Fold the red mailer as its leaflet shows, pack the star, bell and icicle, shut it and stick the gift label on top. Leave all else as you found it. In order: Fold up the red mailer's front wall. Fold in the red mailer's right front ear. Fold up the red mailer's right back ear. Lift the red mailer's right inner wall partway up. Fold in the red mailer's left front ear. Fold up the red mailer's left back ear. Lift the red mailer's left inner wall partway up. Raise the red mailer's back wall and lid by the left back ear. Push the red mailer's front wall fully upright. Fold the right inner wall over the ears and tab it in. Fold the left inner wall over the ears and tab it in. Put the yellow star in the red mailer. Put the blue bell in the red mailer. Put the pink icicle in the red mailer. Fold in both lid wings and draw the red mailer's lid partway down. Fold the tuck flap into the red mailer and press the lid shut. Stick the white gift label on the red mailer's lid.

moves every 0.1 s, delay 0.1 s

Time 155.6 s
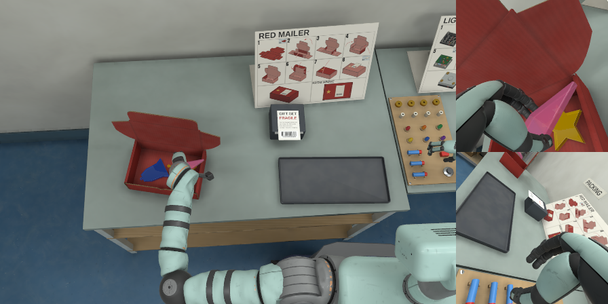C569 R670809362492600504411491545040t513513604i518565605m503566605e715715306 L459815356501600500540499408033t512485604i518439605m503438605e468769260

L487499506
hold
hold
hold
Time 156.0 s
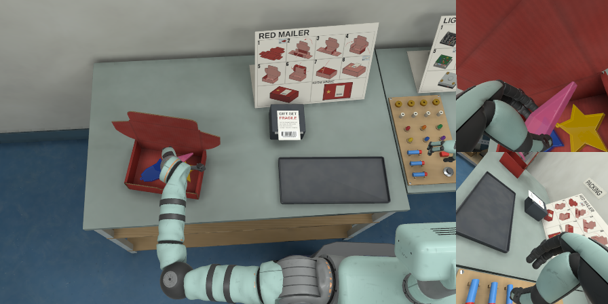C569 R670809362492600504411491545040t513513604i518565605m503566605e715715306 L455815357501600500544499410033t512485604i518439605m503438605e468769262

hold
L501499500
L502499500
hold
